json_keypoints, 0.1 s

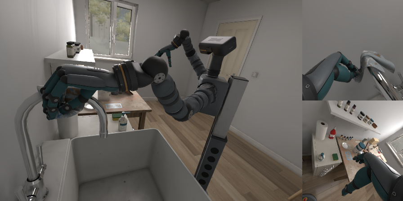R 382 7 1240, 0 0 -100, 100 0 0, 96, tips 15 -12 123, 21 106 124, 4 106 125, -13 107 122, -28 104 102. L 364 760 1195, 43 40 -81, -59 -55 -59, 0, tips 15 -37 125, 22 -48 125, 8 -48 124, -13 -47 122, -28 -49 109. Camera 104 928 1341, 30 -88 -37, -92 -37 14
{"right": {"points": [382.3, 7.2, 1359.7, 324.2, 7.0, 1239.7, 440.2, 7.1, 1239.6], "thumb": [14.9, -12.0, 123.1], "index": [21.1, 105.6, 124.2], "middle": [3.9, 106.3, 125.3], "ring": [-12.6, 106.7, 121.6], "little": [-28.2, 104.3, 102.2]}, "left": {"points": [313.0, 711.6, 1292.1, 358.4, 754.2, 1189.0, 370.3, 765.2, 1200.8], "thumb": [14.7, -37.2, 125.0], "index": [22.1, -48.1, 125.0], "middle": [7.6, -48.0, 124.4], "ring": [-12.8, -46.8, 122.0], "little": [-27.6, -49.0, 109.0]}}

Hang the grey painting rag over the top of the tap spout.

{"right": {"points": [382.5, 7.4, 1359.6, 324.2, 7.3, 1239.8, 440.2, 7.4, 1239.5]}, "left": {"points": [312.9, 710.4, 1291.4, 358.3, 753.0, 1188.4, 370.2, 764.0, 1200.1], "thumb": [20.2, -78.2, 102.8], "index": [17.8, -26.5, 113.7], "middle": [4.9, -38.5, 119.4], "little": [-27.1, -49.1, 108.9]}}
